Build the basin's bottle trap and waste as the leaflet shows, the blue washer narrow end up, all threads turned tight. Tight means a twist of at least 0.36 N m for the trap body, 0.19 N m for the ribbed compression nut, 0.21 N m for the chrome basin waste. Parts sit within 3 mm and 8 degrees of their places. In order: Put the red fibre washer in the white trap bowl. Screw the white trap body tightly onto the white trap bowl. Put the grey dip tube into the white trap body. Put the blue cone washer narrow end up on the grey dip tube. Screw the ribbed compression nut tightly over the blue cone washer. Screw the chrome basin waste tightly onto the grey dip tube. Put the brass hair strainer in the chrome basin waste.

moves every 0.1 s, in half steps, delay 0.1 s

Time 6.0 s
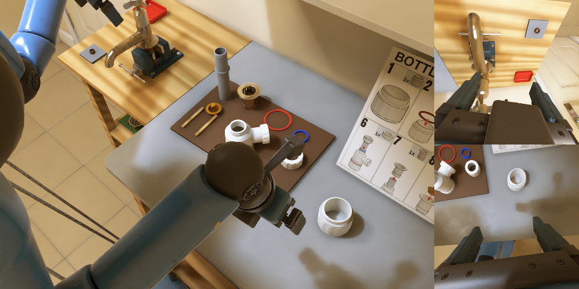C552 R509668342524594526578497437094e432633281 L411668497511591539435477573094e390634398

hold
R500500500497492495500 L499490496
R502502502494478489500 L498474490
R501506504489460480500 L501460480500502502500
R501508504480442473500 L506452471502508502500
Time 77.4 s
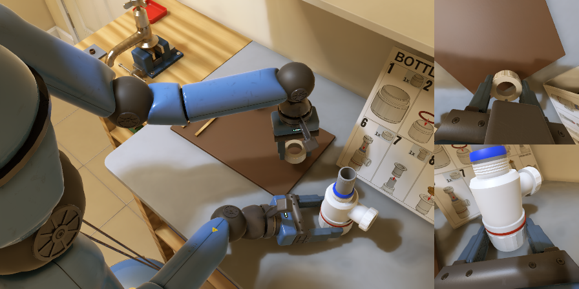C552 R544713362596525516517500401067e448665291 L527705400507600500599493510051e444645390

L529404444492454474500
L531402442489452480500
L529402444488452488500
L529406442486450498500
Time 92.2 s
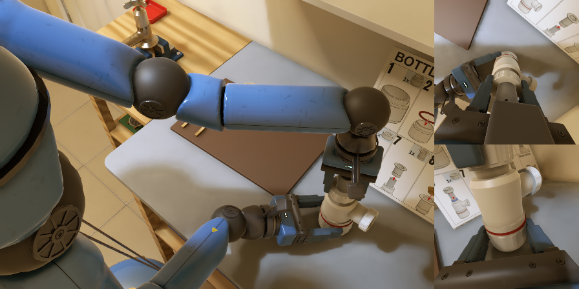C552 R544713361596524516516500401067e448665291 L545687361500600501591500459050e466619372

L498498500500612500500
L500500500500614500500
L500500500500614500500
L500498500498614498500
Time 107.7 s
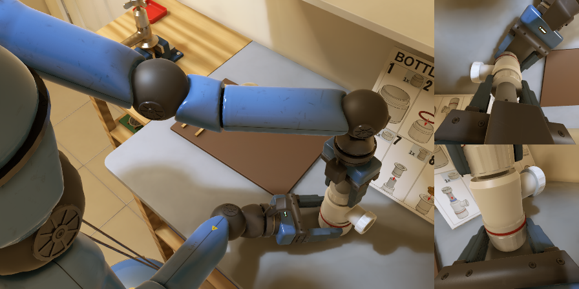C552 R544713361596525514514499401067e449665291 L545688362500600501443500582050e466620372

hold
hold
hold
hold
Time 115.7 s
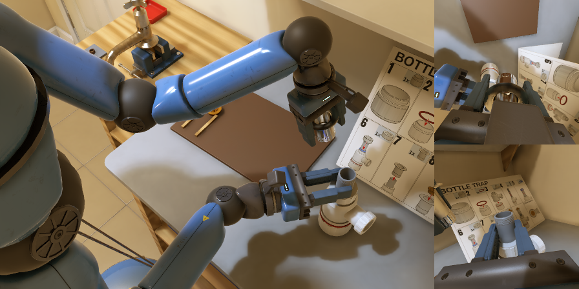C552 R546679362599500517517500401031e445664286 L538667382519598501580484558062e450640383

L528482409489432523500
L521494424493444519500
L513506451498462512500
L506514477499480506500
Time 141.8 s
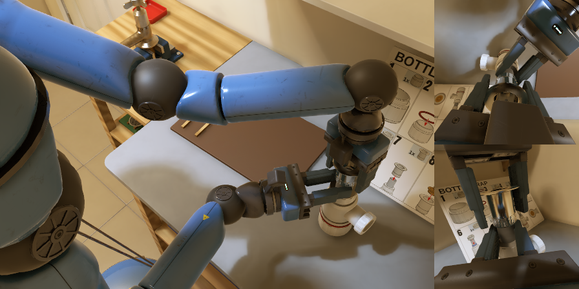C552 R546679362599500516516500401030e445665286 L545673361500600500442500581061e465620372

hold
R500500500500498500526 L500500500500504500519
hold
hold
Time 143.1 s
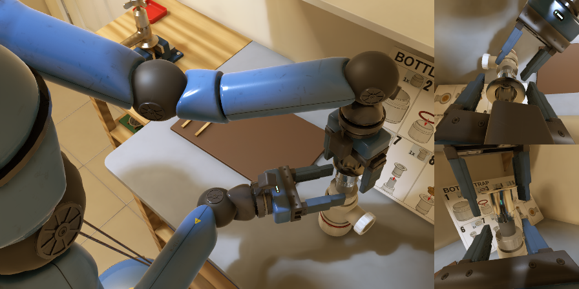C552 R539679361598501517517500402056e444664283 L545668361502600499443502582080e465620372

R399498483 L486458498486456472500
R403498483 L478462509482442471500
R425500487 L468472524478432474500
R453500493 L460484538473424478500
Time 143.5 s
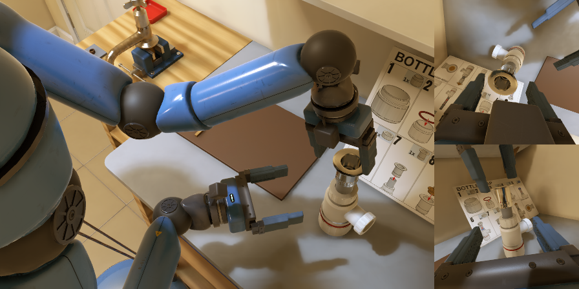C552 R518679357598500518518500402094e445662271 L541660362524597493420524555080e456634374

R478500497 L451500559472420486500
L440514574473420492492
L435528585476422498500
R498498502 L434538591479426505483
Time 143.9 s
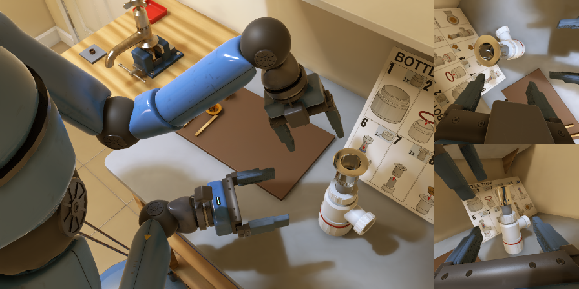C552 R514679356598500517517500402094e448661268 L529660376539592493408539494080e441648380

L433544593482430509500
R500500500 L435548593486432510483
L436552591488436510500
L436554589488436510492
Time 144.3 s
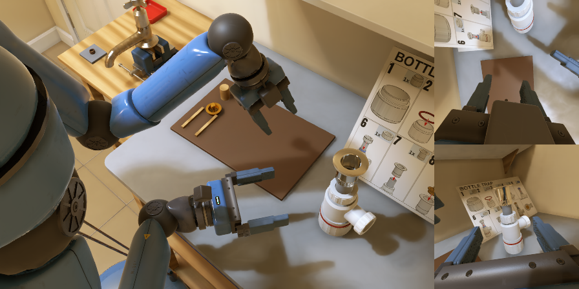C552 R514679356598500517517500402094e448661268 L514670396535594501423529443055e427656386

L436556589489436508500
L434556589491436507491
L434556587491434505500
L435556585490432500496
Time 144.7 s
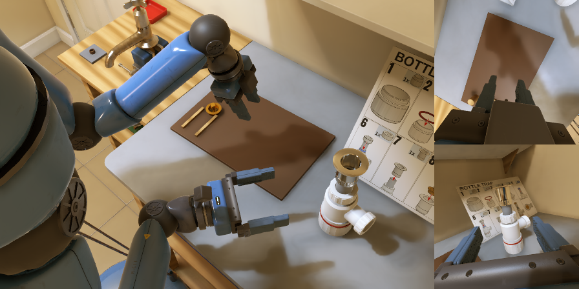C552 R514679356598500517517500402094e448661268 L500683416527596508459519411038e416660390

L433558583488428498500
L433558581486426496500
L434554577485426492500
L439550570485430490500
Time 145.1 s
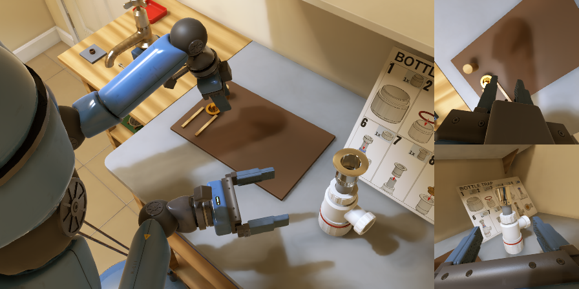C552 R514679356598500517517500402094e448661268 L485696434524596512513509401034e405663391

L454538552489446492500
L469524532493464495500
L486510514496482497500
L497502504
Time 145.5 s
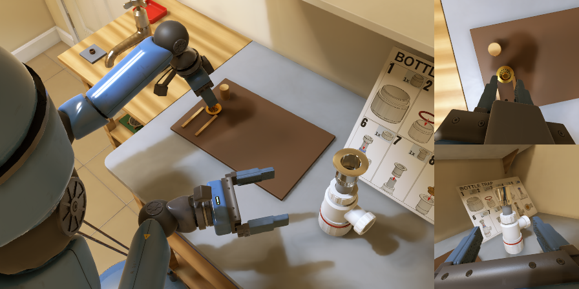C552 R514679356598500517517500402094e448661268 L476703444524596513548500412034e399664390

hold
L500500500500500500500
L500502500
L506516503
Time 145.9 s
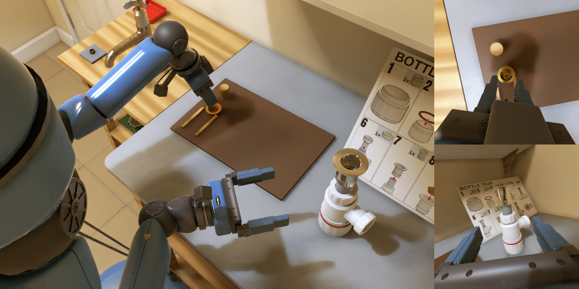C552 R514679356598500517517500402094e448661268 L476703445524596513549500413034e399664390

L511534506
L513538508
L511534506
L506520503
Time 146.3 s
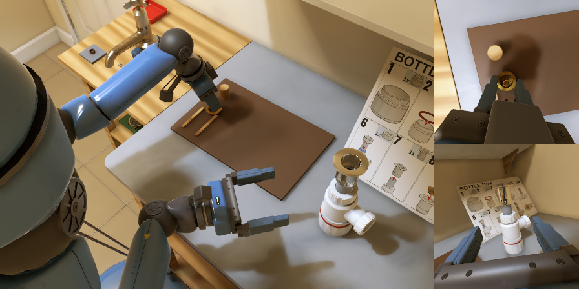C552 R514679356598500517517500402094e448661268 L478710446524596513549500413034e400664391

hold
hold
L498498500502500500466
L500500500
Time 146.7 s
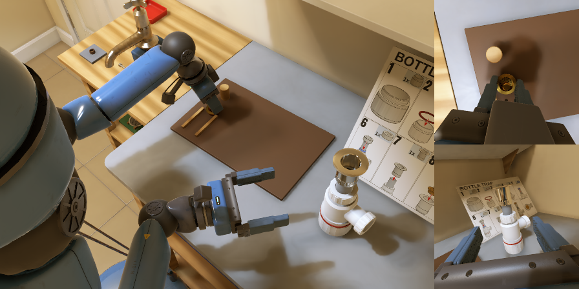C552 R514679356598500517517500402094e448661268 L478712446524596514549500413034e400664391

hold
hold
hold
hold
hold
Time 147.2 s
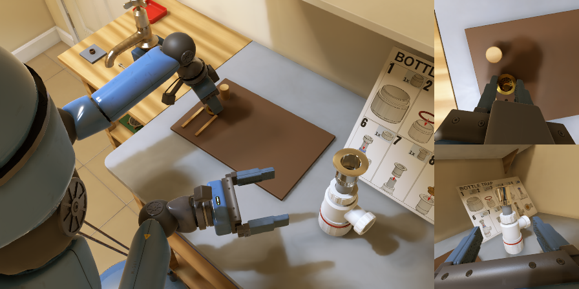C552 R514679356598500517517500402094e448661268 L479712446524596514549501413034e400664391

hold
hold
hold
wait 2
L500484498
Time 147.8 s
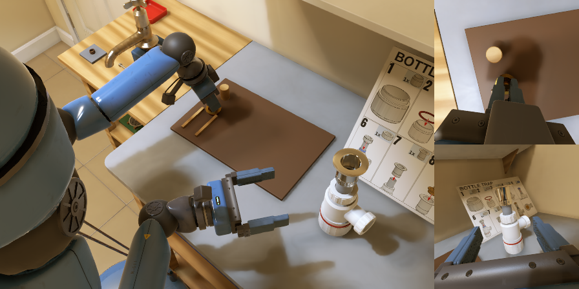C552 R514679356598500517517500402094e448661268 L479712446524596514549501413013e400664391

L503468496
L510454485500504500500
L523446469500506502500
L540436449500510502500
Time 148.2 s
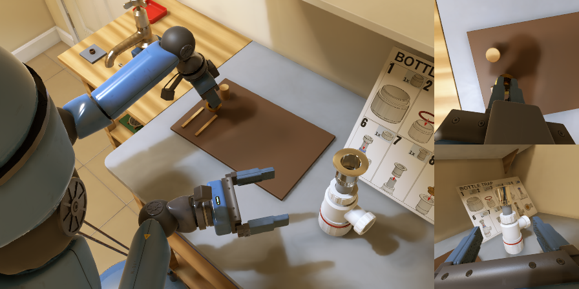C552 R514679356598500517517500402094e448661268 L479706445524596514548501412013e401664391

L556432434500514500500
L564434427500516498500
L566434423501516496500
L566434423499516494500
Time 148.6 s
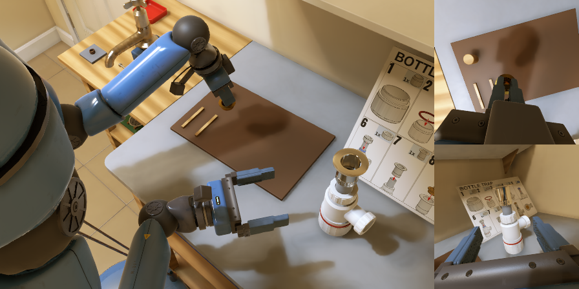C552 R514679356599500517517500401094e448661268 L491691431525596512539501408013e408662392

L568434423497518491500
L570436424498518490500
L570436424498518488500
L568436423498518490500
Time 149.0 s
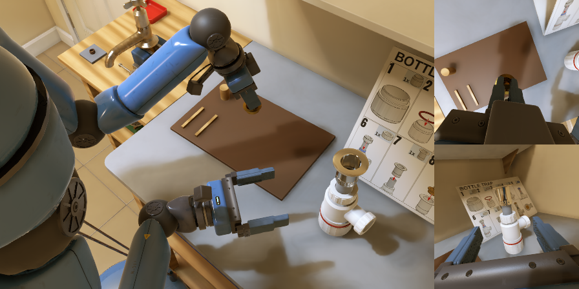C552 R514679356599500517517500401094e448661268 L506677414532594508527499404013e419659391

L568436423500518490500
L568438421499518492500
L567440419501518494500
L565446417500518498500
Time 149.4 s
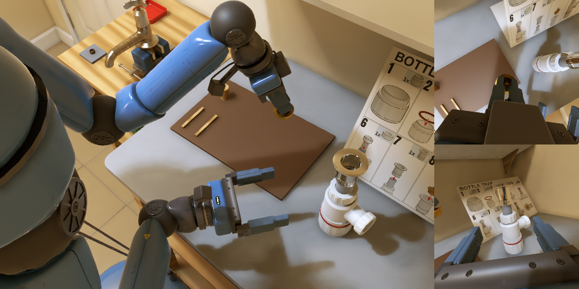C552 R514679356599500517517500401094e448661268 L521663397540592502513497401013e432653388

L564454412502520500500
L562462408503520507500
L560470408502520510500
L551482415504518513500
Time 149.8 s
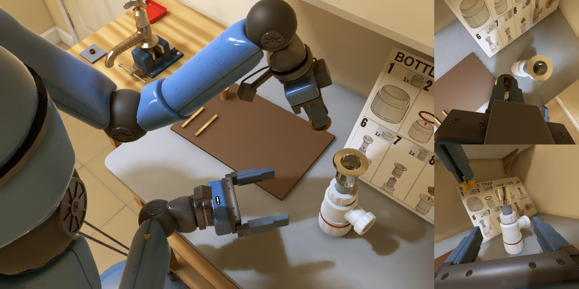C552 R514679356599500517517500401094e448661268 L536653378538592498499499400013e447643380

L541494429504514513500
L525508455502510510500
L511516479
L501512494
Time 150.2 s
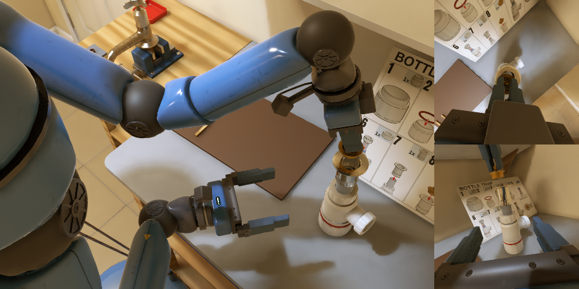C552 R514679356599500517517500401094e448661268 L545652362529596497488501401013e457632373

hold
L500500502
L500500500500500502500
hold
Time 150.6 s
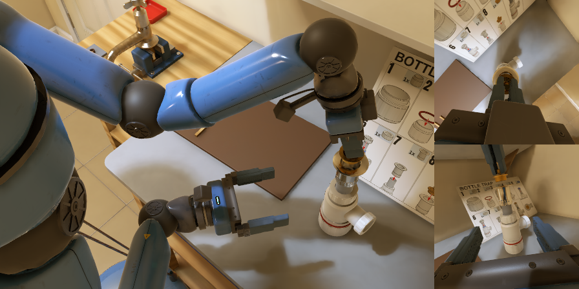C552 R514679356598500517517500402094e448661268 L545653361529596497487501401013e457632373

hold
hold
L502502500
L504504501
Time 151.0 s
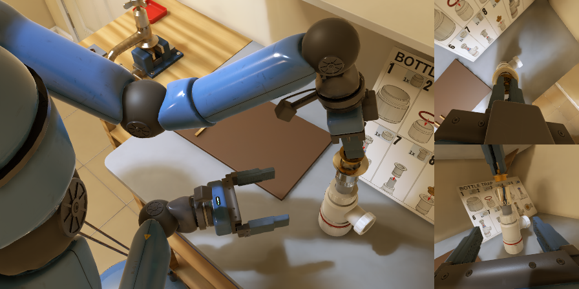C552 R514679356598500517517500402094e448661268 L545653361528596497487500401013e458632373

L502506500
L500510500
L500510500
L500510500
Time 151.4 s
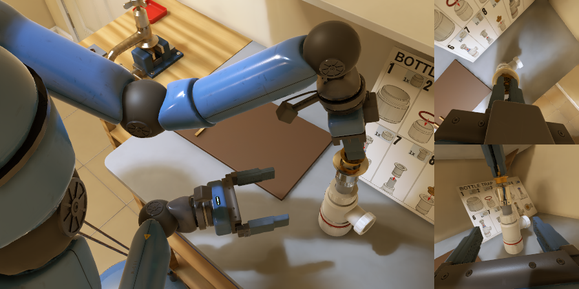C552 R514679356598500517517500402094e448661268 L546655361528596497487500401013e457632373

L500508500
L500508500
L500508500
L498510500
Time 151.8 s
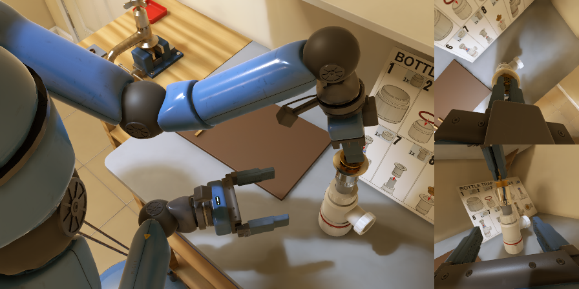C552 R514679356598500517517500402094e448661268 L546657361528596497487500401013e457632373

L500510500
L500508500
hold
hold
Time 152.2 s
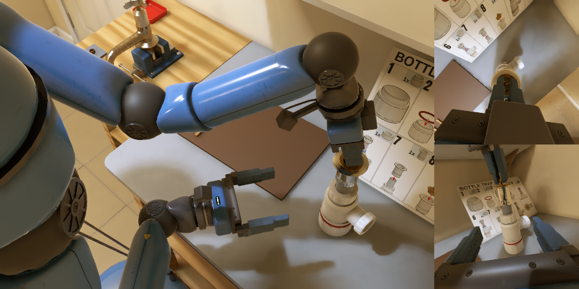C552 R514679356598500517517500402094e448661268 L546659361528596497487500401013e456633373

L500500500
hold
L500500500500502500521
hold
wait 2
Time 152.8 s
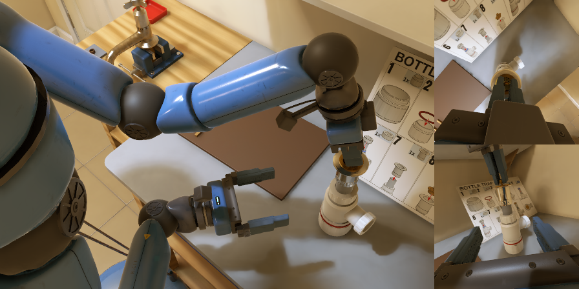C552 R514679356598500517517500402094e448661268 L546659361528596497486500401013e456633373

hold
hold
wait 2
L496486499
L490472500500500498521
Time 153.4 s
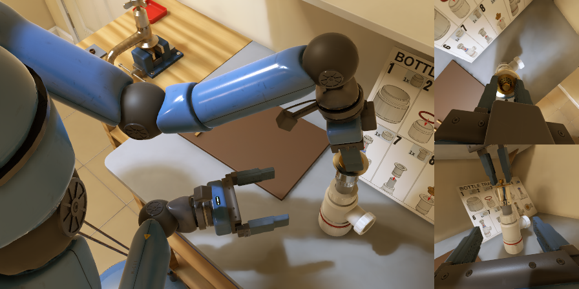C552 R514679356598500517517500402094e448661268 L546659361528596496486500401034e456633373

L479470503501500494500
L467476505500500490540
L446478506497500481540
L430476510496500473540
